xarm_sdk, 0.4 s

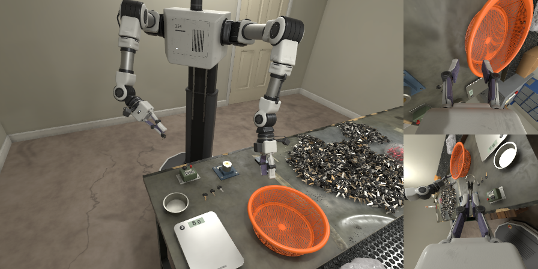R 614 78 250, 18 84 -50, 28 -53 -80, 4. L 565 517 128, 43 27 -86, 72 48 50, 49. Camera 1281 459 727, -80 -25 -54, -33 94 5
right.set_servo_cartesian([614.2, 78.4, 249.7, -122.3, -19.5, 0.0])
right.set_gripper_position(39)
left.set_servo_cartesian([565.0, 517.1, 128.5, 149.7, 0.8, 123.1])
left.set_gripper_position(432)

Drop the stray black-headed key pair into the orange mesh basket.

right.set_servo_cartesian([614.3, 78.6, 249.6, -122.3, -19.6, -0.1])
right.set_gripper_position(0)
left.set_servo_cartesian([581.6, 529.5, 89.9, 149.7, 0.0, 123.9])
